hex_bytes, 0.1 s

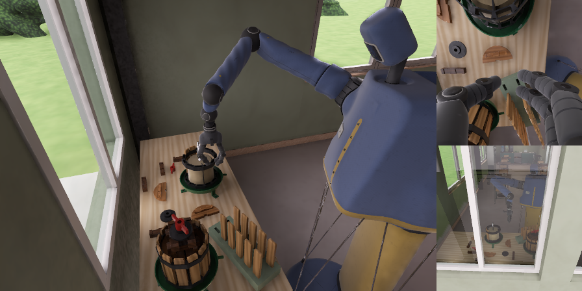R -56 733 1011, 1 100 0, 99 -1 15, 25, tips 0 -25 177, 15 23 178, -15 23 178. Base. Camera 1095, -2 54 84, 100 4 0

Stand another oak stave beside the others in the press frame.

6E486983D7FD7F178DD57800800800800800800800800800800800800
